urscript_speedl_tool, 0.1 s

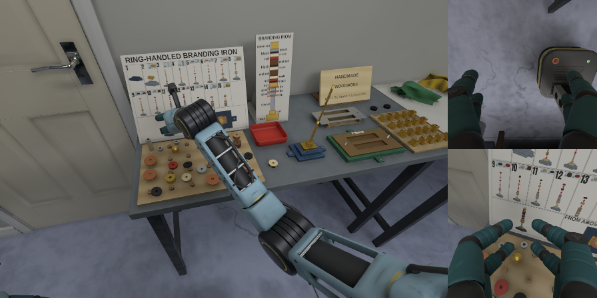R -155 376 505, -44 53 72, 85 0 53, 24, tips 19 -20 131, 19 20 131, -19 20 131, -19 -20 131. L -401 513 37, 0 100 0, 98 0 21, 112, tips 19 66 131, 19 -66 131, -19 -66 131, -19 66 131. Base. Head -12 45. Camera 1302, 0 71 71, 100 0 0

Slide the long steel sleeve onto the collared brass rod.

speedl(in_tool([0.084, -0.137, 0.100, 0.64, -0.01, -0.41]), a=5) # right
rq_move(201) # right
set_thumb([0.000, 0.000, 0.000]) # right
set_index([0.000, 0.000, 0.000]) # right
set_middle([0.000, 0.000, 0.000]) # right
set_ring([0.000, 0.000, 0.000]) # right
speedl(in_tool([0.000, 0.000, 0.000, 0.00, 0.00, 0.00]), a=5) # left
rq_move(0) # left
set_thumb([0.000, 0.000, 0.000]) # left
set_index([0.000, 0.000, 0.000]) # left
set_middle([0.000, 0.000, 0.000]) # left
set_ring([0.000, 0.000, 0.000]) # left
set_base([0.000, 0.000, 0.00])
set_head([0.00, 0.00])
